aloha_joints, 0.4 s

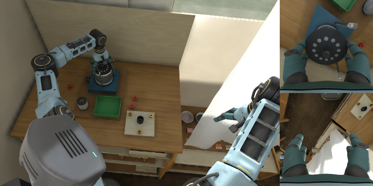R joints 131 -2 -136 30 -32 107 113, 560 -108 475, 0 0 -100, 0 100 0, 112, tips 19 -66 131, 19 66 131, -19 66 131, -19 -66 131. L joints 33 89 -38 73 90 -85 -20, 389 620 166, 0 0 -100, -100 8 0, 101, tips 19 58 132, 19 -59 133, -19 -59 132, -19 59 133. Torso joints 784. Base. Camera 137 -150 1052, 33 46 -82, 86 -51 5
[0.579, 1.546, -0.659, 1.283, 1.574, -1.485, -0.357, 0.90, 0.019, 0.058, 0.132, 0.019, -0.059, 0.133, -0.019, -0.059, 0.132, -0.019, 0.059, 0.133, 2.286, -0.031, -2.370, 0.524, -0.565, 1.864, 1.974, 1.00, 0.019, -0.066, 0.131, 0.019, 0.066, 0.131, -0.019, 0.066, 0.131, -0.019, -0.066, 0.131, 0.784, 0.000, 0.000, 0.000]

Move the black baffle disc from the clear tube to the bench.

[0.591, 1.551, -0.648, 1.287, 1.571, -1.508, -0.356, 0.77, 0.018, 0.039, 0.135, 0.019, -0.027, 0.135, -0.019, -0.026, 0.135, -0.019, 0.027, 0.135, 2.286, -0.030, -2.370, 0.524, -0.565, 1.864, 1.974, 1.00, 0.019, -0.066, 0.131, 0.019, 0.066, 0.131, -0.019, 0.066, 0.131, -0.019, -0.066, 0.131, 0.784, 0.000, 0.000, 0.000]
